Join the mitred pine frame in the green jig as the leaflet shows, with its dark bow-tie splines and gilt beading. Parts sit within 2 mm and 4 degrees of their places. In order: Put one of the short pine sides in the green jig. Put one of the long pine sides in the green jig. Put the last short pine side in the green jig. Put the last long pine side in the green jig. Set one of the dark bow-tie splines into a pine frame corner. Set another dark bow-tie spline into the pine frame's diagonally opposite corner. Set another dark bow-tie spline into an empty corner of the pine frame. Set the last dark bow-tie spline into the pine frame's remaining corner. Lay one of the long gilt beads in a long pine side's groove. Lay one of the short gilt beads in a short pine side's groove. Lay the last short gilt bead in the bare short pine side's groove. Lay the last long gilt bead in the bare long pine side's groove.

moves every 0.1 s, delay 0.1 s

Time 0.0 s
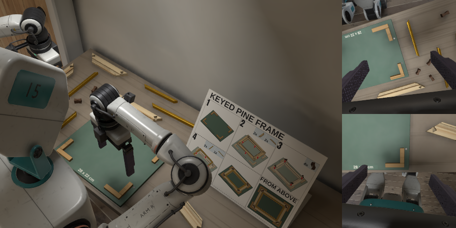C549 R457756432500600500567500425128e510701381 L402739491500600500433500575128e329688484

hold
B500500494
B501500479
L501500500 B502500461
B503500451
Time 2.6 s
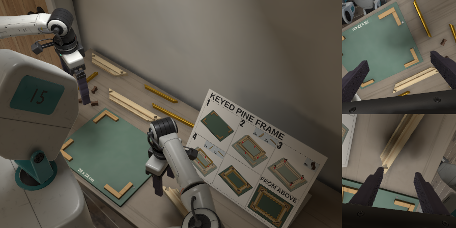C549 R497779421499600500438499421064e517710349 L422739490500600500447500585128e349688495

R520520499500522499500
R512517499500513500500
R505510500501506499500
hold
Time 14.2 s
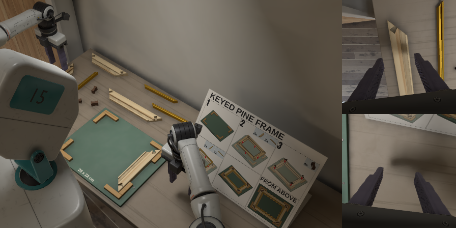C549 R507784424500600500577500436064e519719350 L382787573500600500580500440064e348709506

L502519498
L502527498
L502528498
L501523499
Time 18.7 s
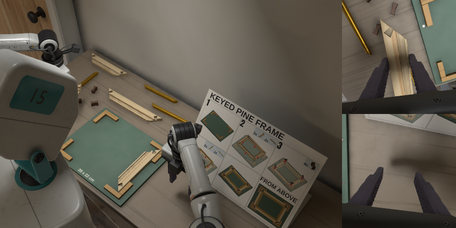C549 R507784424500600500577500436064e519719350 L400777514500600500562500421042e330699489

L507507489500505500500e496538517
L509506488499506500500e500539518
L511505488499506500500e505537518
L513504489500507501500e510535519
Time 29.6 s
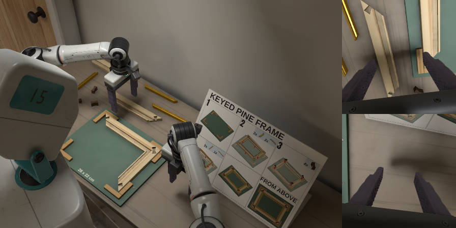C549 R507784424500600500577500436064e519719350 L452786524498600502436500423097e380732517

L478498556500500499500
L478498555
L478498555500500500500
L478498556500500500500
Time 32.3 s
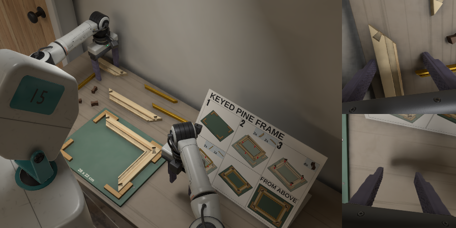C549 R507784424500600500577500436064e519719350 L430802578500600500437500423093e388736516

L500500500500500500460
L500500499500500500460
L500500499500500500460
L500500500500500500490
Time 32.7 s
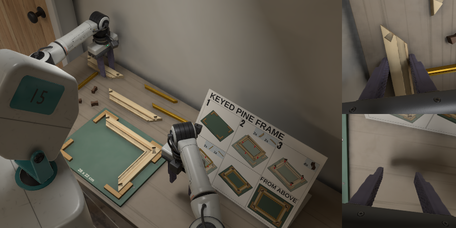C549 R507784424500600500577500436064e519719350 L430802578500600500437500423042e387736516

L500500501500500500490
L500500500500500500490
hold
L500500500
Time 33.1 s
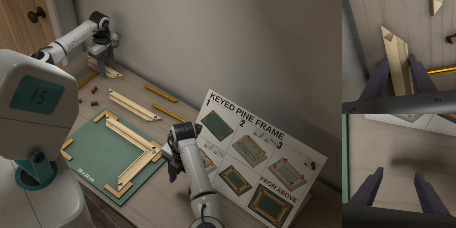C549 R507784424500600500577500436064e519719350 L430802578500600500437500423042e387736516

hold
hold
L500490500
L500479497500499500500
L499470486500493500500
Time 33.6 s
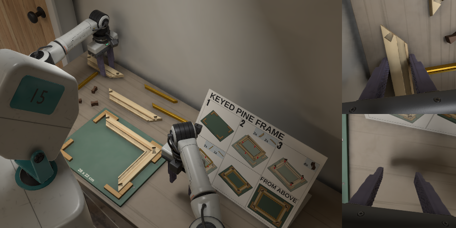C549 R507784424500600500577500436064e519719350 L430798577500600500437500422042e387734516

L498468473500486500500
L497476461500479500500
L497486452499474501500
L497493446499471501500e466498497
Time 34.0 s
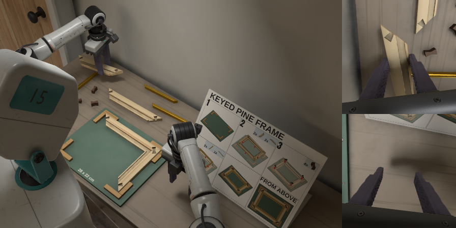C549 R507784424500600500577500436064e519719350 L429787561499600501463501407042e371733516

L497497443499470501500e469498496
L496499441498469500500e474499494
L496500441498469501500
L496501441498469501500
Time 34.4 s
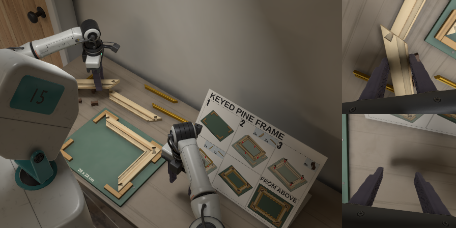C549 R507784424500600500577500436064e519719350 L428786536498600501509501400042e358732514

L497501441498469501500
L497501441498469501500
L497501442498469501500
L497503444498470501500
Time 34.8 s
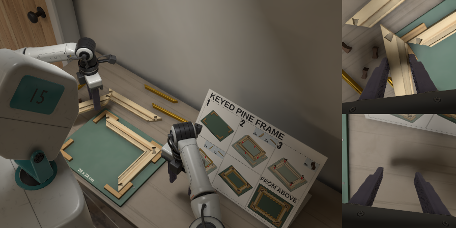C549 R507784424500600500577500436064e519719350 L426786511497600499553501416042e354732512

L498505448498473501500
L499509462498480500500
L499513479499489500500
L499511491499495500500
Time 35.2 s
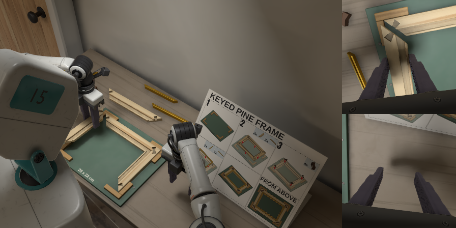C549 R507784424500600500577500436064e519719350 L425790494497600497576500435042e354733513

hold
hold
hold
L504502504499501500500
L506504507
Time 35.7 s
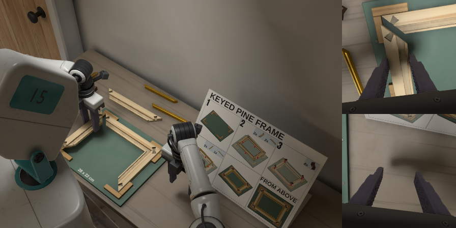C549 R507784424500600500577500436064e519719350 L425791494498600497577500436042e354733513

L504506505498501501500
L502507502498501502500
L501507500498500501500
L500507500499500501500
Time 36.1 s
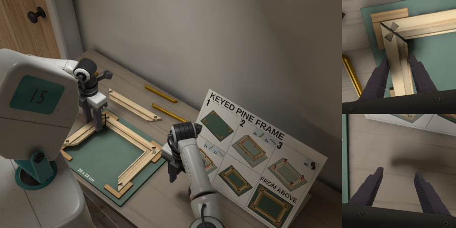C549 R507784424500600500577500436064e519719350 L427794496496600494576499435042e356734513

L500507500
L501505501500500500500
L501503503
L501501504
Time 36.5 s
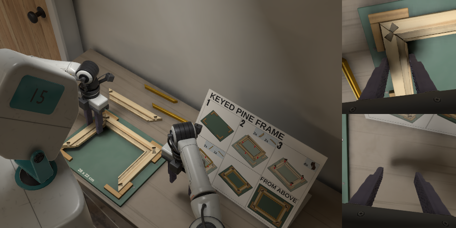C549 R507784424500600500577500436064e519719350 L427797496495600493576499435042e356734513

L501502502501500499500
L501502501503500498500
L500503501503500497500
L500503500503500497500
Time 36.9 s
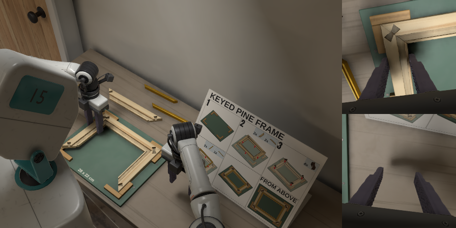C549 R507784424500600500577500436064e519719350 L427798497497600495576499436042e355734513

L500503500503500497500
L500503500502500498500
L500502500
L500502500
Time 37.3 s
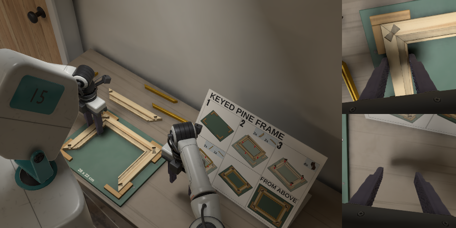C549 R507784424500600500577500436064e519719350 L427799497501600499576499435042e353734512

hold
hold
L500501500501500500522
hold
hold
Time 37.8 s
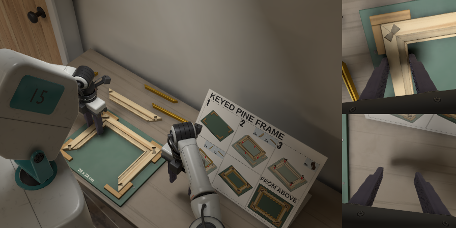C549 R507784424500600500577500436064e519719350 L427799497501600500576499436042e353734512

hold
hold
hold
hold
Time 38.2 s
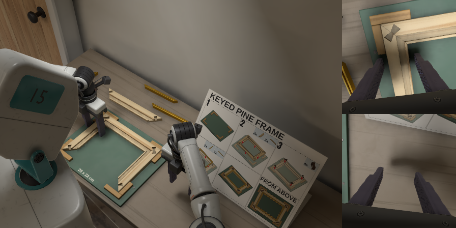C549 R507784424500600500577500436064e519719350 L427800497501600500576499435064e353734512

hold
L500489500
L501478502500497500500
L506473510499487500500
L511474520499476500500
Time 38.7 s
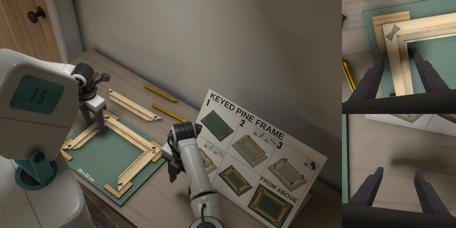C549 R507784424500600500577500436064e519719350 L427793497501600500579499439064e354733513

Re500501500 L514482526500470501500e513495504
L515490528500467501500
L515495529501465500500
L515497529501465500500
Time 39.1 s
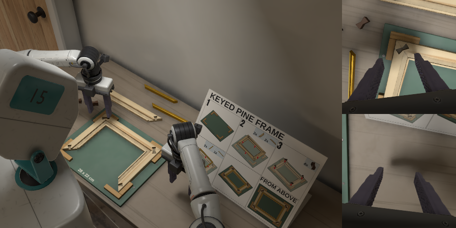C549 R507784424500600500577500436064e519719350 L433786507500600499597499476064e359732514

L515498529500466500500
L516498529500466500500
L516498529501466500500
L515498529501466500500
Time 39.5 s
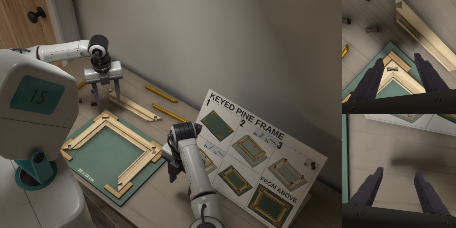C549 R507784424500600500577500436064e519719350 L440785520500600499596500529064e366732516

L515498528501467500500
L514499525501470500500
Re500500500 L510504517500479500500e511497501
L505508511501488500500
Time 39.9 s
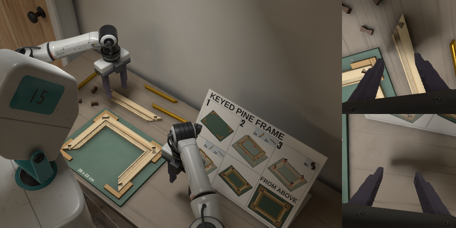C549 R507784424500600500577500436064e519719350 L447785533500600499567501574064e376732517

L502506505501494500500
L500503501
hold
L500500500
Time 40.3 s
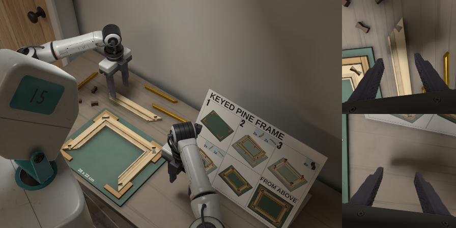C549 R507784424500600500577500436064e519719350 L448787535500600500560500580064e376732517

L500501500
L500510500
L499519500
L499526500
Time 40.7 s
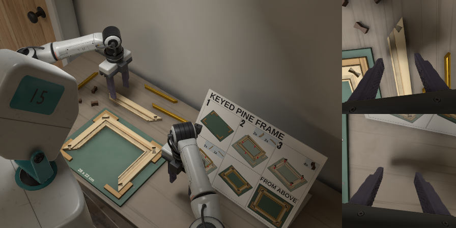C549 R507784424500600500577500436064e519719350 L448790535500600500561500579064e376732517

L500528500
L500524500
L500517500
L500509500
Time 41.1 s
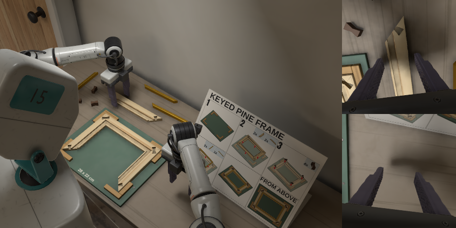C549 R507784424500600500577500436064e519719350 L448802535500600500561500579064e375736517

L500503500
hold
L500500500500500500460
L500500500500500500460
L500500500500500500460
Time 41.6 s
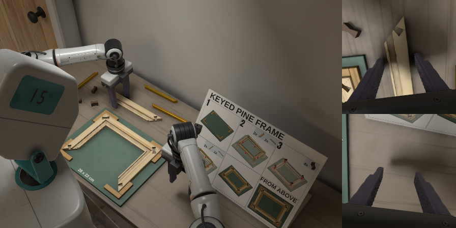C549 R507784424500600500577500436064e519719350 L448803535500600500561500579064e375736517

L500500500500500500460
L500500500500500500460
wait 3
L500488499
L500476497500502500500
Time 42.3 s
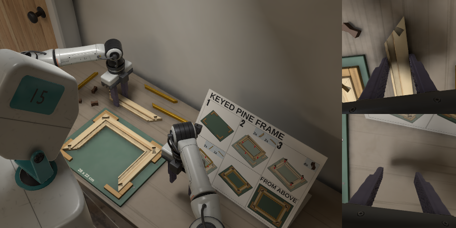C549 R507784424500600500577500436064e519719350 L448803535500600500561500579042e375736517

L499468489500511499500
L498467480500521500500
L497476473500528500500
L497487468499533500500
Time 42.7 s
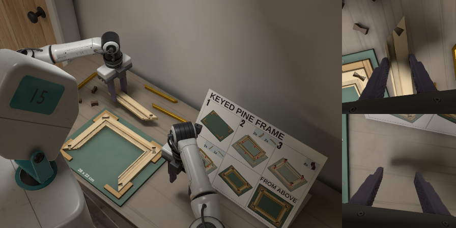C549 R507784424500600500577500436064e519719350 L447789529500600501577499564042e373733517

L497495467499534500500
L498498467499534500500
L497500467499534500500
L497500466499534500500e500498500
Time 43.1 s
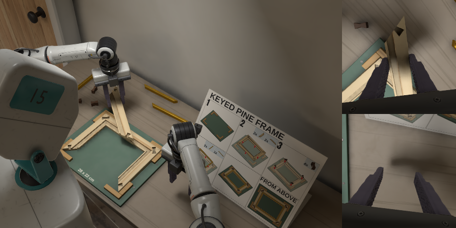C549 R507784424500600500577500436064e519719350 L446786514500600500599500516042e372733516

L497500466499534501500e501498501
L497500467499534501500e503499501
L497500467499534500500e504500500
L497500466499534500500e506500501
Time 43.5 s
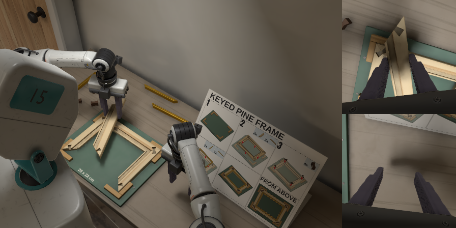C549 R507784424500600500577500436064e519719350 L444787499499600500593500463042e373732517

L497500466499534501500e509500501
L497500467499534501500
L497500467499534501500
L497500467499534501500
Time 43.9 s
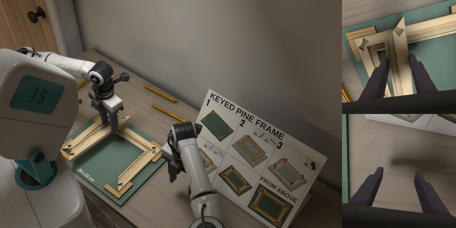C549 R507784424500600500577500436064e519719350 L443787484498600500561501421042e378732517

L497500467499534500500
L497500467499534500500
L497500467499534501500
L497500467499534501500e526497498
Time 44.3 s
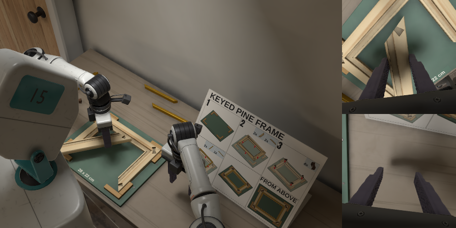C549 R507784424500600500577500436064e519719350 L441787469498600500512500401042e388733516

L497500467500534501500
L497500467500534501500
L497502469499532500500
L497505472499529500500
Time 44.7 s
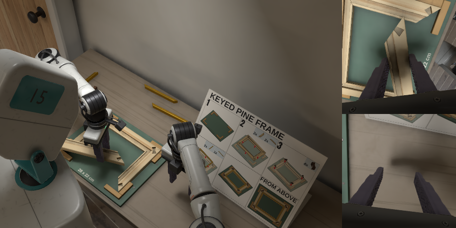C549 R507784424500600500577500436064e519719350 L440787456497600502465501406042e398732515

L498510480500521501500
L499514489500511501500
L500510496499504500500
hold
